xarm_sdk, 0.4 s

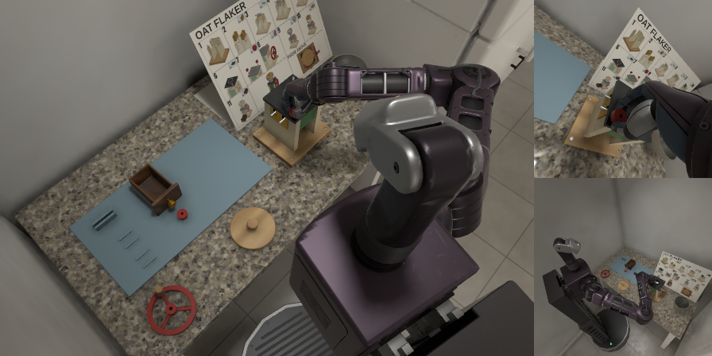R 489 -191 177, 0 0 -100, 100 2 0, 17, tips 12 23 104, 21 54 105, 4 53 105, -9 36 47, -18 35 43. Base. Camera -40 212 1001, 42 -26 -87, -52 -85 0
arm.set_servo_cartesian([488.9, -191.4, 176.6, 179.8, 0.0, 91.2])
arm.set_gripper_position(183)
arm.move_thumb(12.0, 23.3, 104.1)
arm.move_index(20.6, 53.6, 105.1)
arm.move_middle(3.8, 52.9, 105.2)
arm.move_ring(-8.8, 35.7, 46.9)
arm.move_little(-18.3, 35.5, 43.0)
base.move(0.0, 0.0, 0.0)

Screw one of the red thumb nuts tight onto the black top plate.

arm.set_servo_cartesian([489.6, -190.9, 176.8, 180.0, -0.1, 90.8])
arm.move_thumb(10.2, 21.9, 104.2)
arm.move_index(21.0, 54.0, 105.1)
arm.move_middle(2.9, 55.4, 106.1)
arm.move_ring(-9.0, 35.9, 46.6)
arm.move_little(-17.8, 35.1, 43.0)
